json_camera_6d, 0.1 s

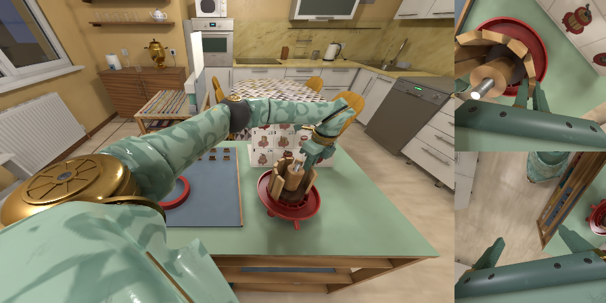R 413 201 49, 0 77 64, -65 -49 59, 110. L 299 56 559, 0 76 65, 88 -30 36, 11. Base. Head 50 40. Camera 564, 0 -77 -64
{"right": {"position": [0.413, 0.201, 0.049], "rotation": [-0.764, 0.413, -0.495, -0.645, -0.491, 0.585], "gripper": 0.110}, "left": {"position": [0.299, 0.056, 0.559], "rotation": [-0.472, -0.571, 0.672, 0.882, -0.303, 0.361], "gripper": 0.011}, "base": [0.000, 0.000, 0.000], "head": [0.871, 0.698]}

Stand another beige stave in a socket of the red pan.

{"right": {"position": [0.414, 0.201, 0.049], "rotation": [-0.764, 0.413, -0.495, -0.645, -0.491, 0.585], "gripper": 0.110}, "left": {"position": [0.299, 0.061, 0.564], "rotation": [-0.472, -0.571, 0.672, 0.882, -0.304, 0.360], "gripper": 0.000}, "base": [0.000, 0.000, 0.000], "head": [0.870, 0.698]}
